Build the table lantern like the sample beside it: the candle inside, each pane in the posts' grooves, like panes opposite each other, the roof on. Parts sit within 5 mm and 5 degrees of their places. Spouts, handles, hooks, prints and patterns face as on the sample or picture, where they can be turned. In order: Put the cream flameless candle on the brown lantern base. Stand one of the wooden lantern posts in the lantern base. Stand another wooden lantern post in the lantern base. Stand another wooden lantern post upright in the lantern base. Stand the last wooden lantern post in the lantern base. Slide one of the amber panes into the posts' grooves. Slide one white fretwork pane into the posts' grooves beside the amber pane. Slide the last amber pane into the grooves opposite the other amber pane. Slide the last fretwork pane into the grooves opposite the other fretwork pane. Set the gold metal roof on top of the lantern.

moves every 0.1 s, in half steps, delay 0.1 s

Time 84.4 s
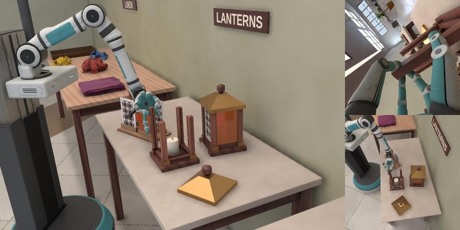C521 R471624602532508406595498532019t500481647i590471645m510513647r489513646l411471645e411524661

R496498498
hold
hold
hold
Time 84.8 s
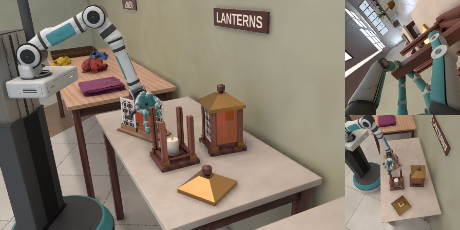C521 R471624602532508406595498532019t500481647i590471645m510513647r489513646l411471645e412525661

R499500498
R499502498
R497504499498498501500
R497504499t500526483m503481491r496484494
R498506497500500500500
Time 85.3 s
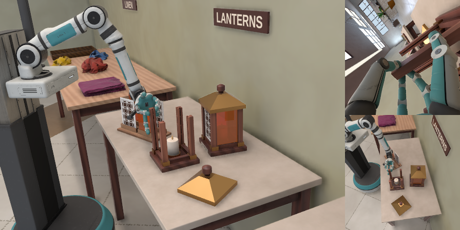C521 R471625602533507406594499533019t500481647i590471645m510513647r489513646l411471645e412525661

R499508498
R499512498
R497514499
R496514498
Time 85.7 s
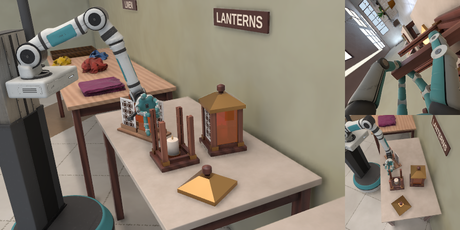C521 R471626602533507406595498533020t500481647i590471645m510513647r488513647l411471645e413527661

hold
hold
hold
R496504498t500514492m498492496r501494497
R496500498t500501500m499500500r500499500
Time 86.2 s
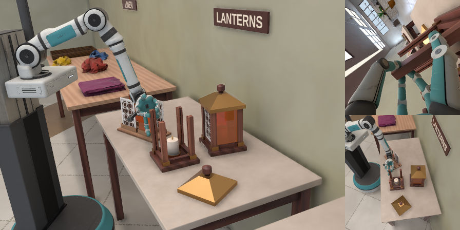C521 R471627602533507406595498533020t500481647i590471645m510513647r488513647l411471645e413528661

R496500498t500499500m501500500r499500500
Rm501500500r499500500
R496500498t500500499m501500499r498500499
Rt500500499m501500499r498501499
Rt500496499i502499499m504504499r496504499l498499499
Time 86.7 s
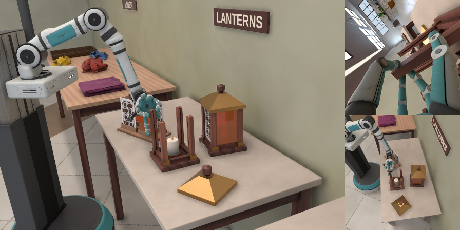C521 R471627602533507406595499533024t500479647i590471645m511515647r488515647l411471645e413527661

Rt500492499i512496493m507508499r494508500l488496493
Rt500489499i513496492m507510500r494509500l487496492
Rt500490500i513496492m507510501r495509501l487496492
Ri512496492l488496491
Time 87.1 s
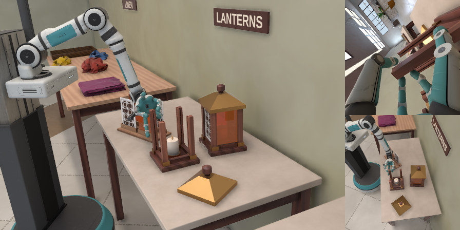C521 R471626602533507406595499533043t500469646i600468639m517523646r482523646l400468639e413527661

Rt500498500i509497493m502503500l490496492
R496496498i507497494l492497494
R496482498
R499466498i503499497
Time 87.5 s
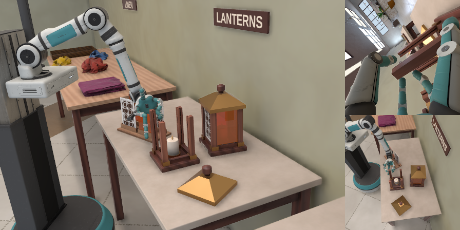C521 R471626602533507406595499533052t500466646i611464631m520527646r480527647l388464630e413527661

R509458503m500501500
R522462507l499500499
R532482508
R532506508
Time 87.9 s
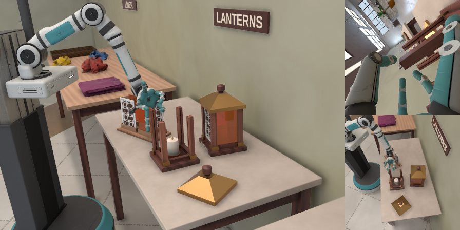C521 R475618603533507406595499533052t500466646i612463629m520528646r480527647l389464631e410522661

R518520505l498499498
R504520502
R496524501
R494524499t500500501l499500499
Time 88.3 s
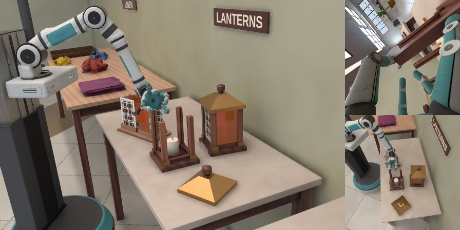C521 R478622604532507406595499532052t500466646i613463629m520528646r480527647l388463630e412526662

R494524499
R494526499
R496526498
Rl498499498
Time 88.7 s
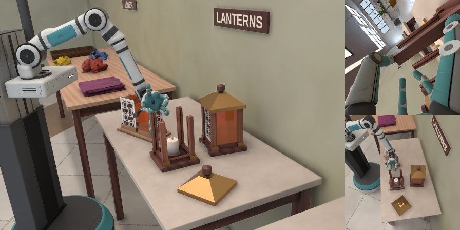C521 R478623604532505406595501532053t500464647i613463629m520528646r480527647l389464631e413528662

Rt500502499
R496524498
R496522498l499500499
R495510496t500503499
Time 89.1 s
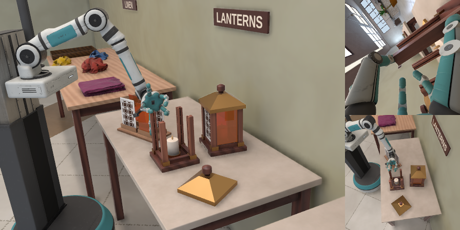C521 R478623604532505405595502532053t500464647i613463629m520528646r480527647l387463629e413529662

R494496494
R494486494t500503499
R496480498
R497484499
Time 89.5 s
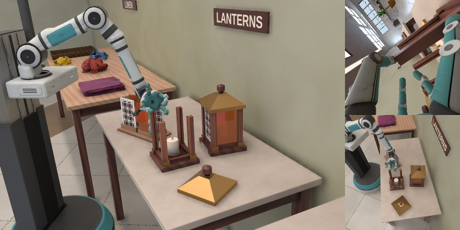C521 R478622604533507406595500533052t500467646i613463629m520528646r480527647l387463629e412526662

Rt500499500
R496498498
hold
R497494499t500497501m501502500r498502500
R496476505t500494501m503504500r496505500
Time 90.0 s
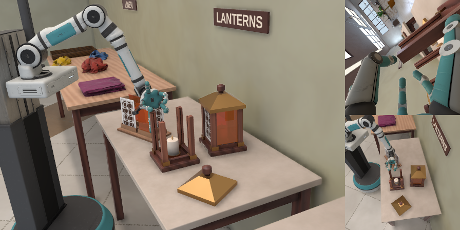C521 R477620604533507406595499533052t500466646i613463629m520528646r480527647l387463629e411524662

R496452508501498502500t500491500m505507500r495508500
R495430511t500489500m506509500r494509500
R496418508t500491500m506508500r495508500
R498412501
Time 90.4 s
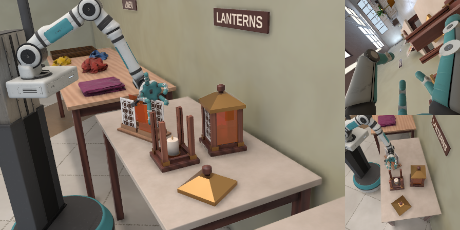C521 R477609606534508406594499534072t500455647i613463629m525535647r474535647l387463629e407516663

R498416494m502502500
R498430487499502498500
R501448483
R499472488
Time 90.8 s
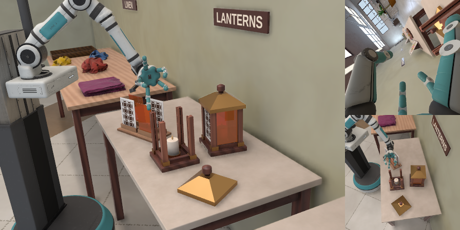C521 R477592605533508406594499533080t500452647i613463629m528539647r472539647l387463629e399505662

hold
hold
hold
Rt500497501m502502501r498502501
Rt500486503m508511503r492511503
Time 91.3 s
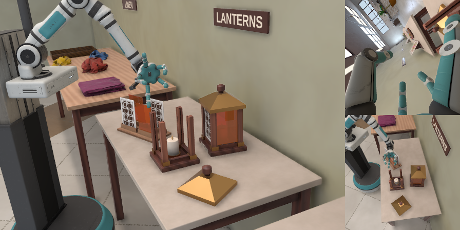C521 R477590604533508406594499533080t500452647i613463629m528539647r472539647l387463629e397503661

Rt500472503m515521503r483523503
Rt500467499m521529499r480528499
Rt500471496m516523497r483523496
Rt500485497m511515497
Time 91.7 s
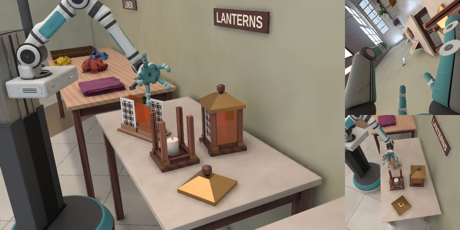C521 R477590604533507406594499533119t500432650i613463629m539553650r461555651l387463629e397503661

Rt500493498r495506498
hold
hold
R497498499502500499500t500501500m499499500r501499500
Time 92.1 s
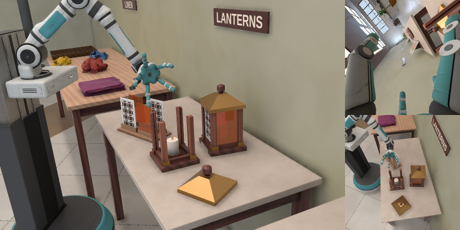C521 R477590604533507406594499533158t500410646i613463629m553573647r447573646l387463629e397503661

R494504506506494498500t500509500m497496499r503496500
R488510515509486499500t500512500m496494499r505494500
R485512520515478497500t500512500m495493500r505493500
R485514520521474498500t500508500m494492500r506492500
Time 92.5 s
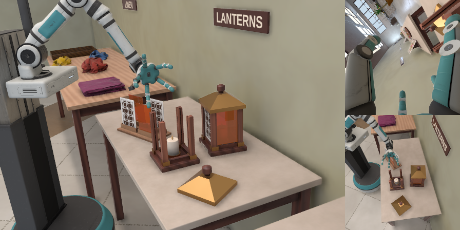C521 R477592606538511408593497537152t500418647i613463629m550569647r450569647l387463629e395501662

R485514520525472498500t500506500m494492500r506492500
R485514520527472497500t500505500m493491500r506491500
R484514523528474498500t500505500m493491500r507491500
R484516523529476500500t500505500m493491500r507491500
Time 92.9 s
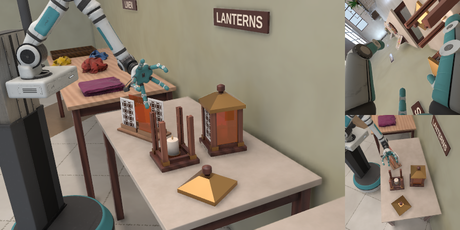C521 R475595610553523419584489552132t500427647i613463629m544560647r456560647l387463629e387493660

R484516523530478502500t500506500m493491500r507491500
R484516523533480502500t500507500m493491500r507491500
R485516524534480504500t500508500m493490500r507490500
R486518526533482507500t500508500m493490500r507490500
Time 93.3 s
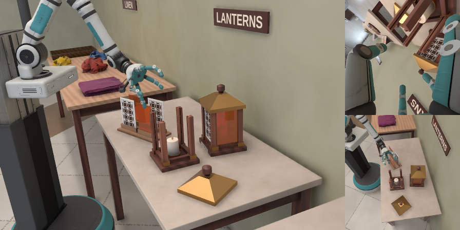C521 R472600617567541438573474563107t500435647i613463629m535548647r466548647l387463629e378487658

R483520526533484509500t500508500m493490500r507490500
R483520528534484511500t500508500m493490496r507490495
R483518528532484512500t500509500m493490492r507490491
R484520530530486516500t500510500m494491489r506491488
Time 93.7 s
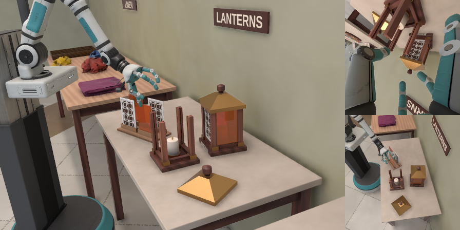C521 R469604623571556457568464564085t500443647i613463629m528538647r473538647l387463629e370483655

R482522531527488523500t500511497m494492489r506492490
R483524533523488528500t500511493m494492493r506492494
R483522533522488529500t500511490m494491497r506491498
R486522536522486529500t500510489m494491499r503495499
